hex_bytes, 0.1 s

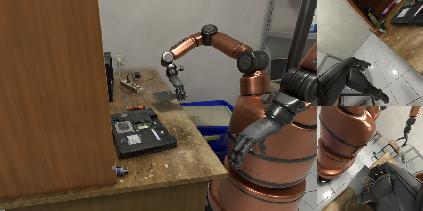R 119 410 1070, 12 99 4, 36 0 -93, 71, tips 13 -2 104, 18 82 105, 3 80 105, -10 81 102. L 236 338 439, 0 100 0, 94 -1 33, 81, tips 13 11 103, 18 -85 106, 3 -90 105, -11 -90 102. Camera 483, 0 40 92, 100 0 0

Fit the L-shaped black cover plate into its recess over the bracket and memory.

72B88A7E28008008004E4800800800800800800800800800800800800800800800800800800000800800800800800800800800800800800800
